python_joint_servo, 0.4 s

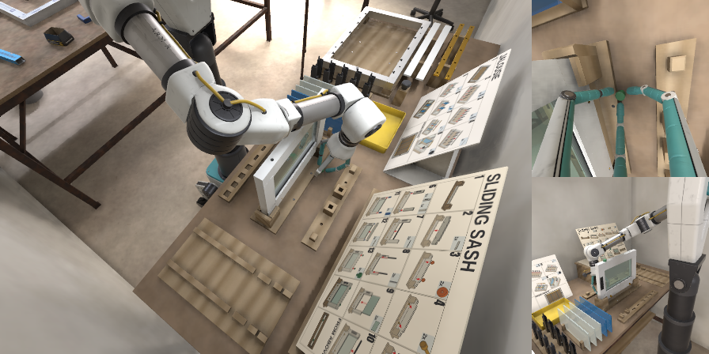R joints 64 21 -98 82 81 -77 105, 491 -49 825, -26 0 -97, 72 -67 -20, 29, tips 0 -21 199, 18 10 200, -18 11 199. Torso joints 533. Base. Camera 610 -532 1590, -31 40 -86, 86 51 -7
arm.servo_j([1.109, 0.367, -1.707, 1.434, 1.409, -1.342, 1.831])
arm.gripper.move(0.029)
arm.move_thumb(0.000, -0.021, 0.199)
arm.move_index(0.018, 0.010, 0.200)
arm.move_middle(-0.018, 0.011, 0.199)
torso.move(0.533)
base.move(0.000, 0.000, 0.000)

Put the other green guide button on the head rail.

arm.servo_j([1.109, 0.368, -1.707, 1.436, 1.408, -1.342, 1.831])
arm.gripper.move(0.015)
arm.move_thumb(0.000, -0.012, 0.199)
arm.move_index(0.013, 0.007, 0.200)
arm.move_middle(-0.010, 0.006, 0.199)
